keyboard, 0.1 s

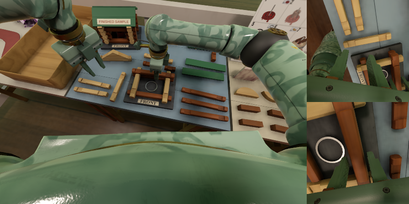R 18 427 329, 0 100 -1, 16 1 99, 36. L -206 310 261, 0 100 1, 63 -1 78, 36. Base. Camera 1323, 0 92 39, 100 0 0

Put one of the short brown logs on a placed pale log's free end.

R> d6 r13 w3 L> d7 f1 w7 e3 z35
